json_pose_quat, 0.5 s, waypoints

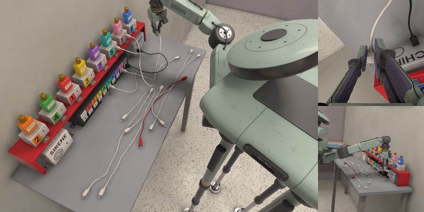R 797 -178 142, 13 -12 -98, 17 98 -10, 13. Base. Camera -11 538 894, 45 -40 -80, -67 -74 0
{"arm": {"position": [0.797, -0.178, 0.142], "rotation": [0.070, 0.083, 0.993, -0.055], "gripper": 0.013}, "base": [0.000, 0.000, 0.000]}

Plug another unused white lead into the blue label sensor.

{"arm": {"position": [0.839, -0.146, 0.166], "rotation": [0.085, -0.196, 0.976, -0.051], "gripper": 0.000}}
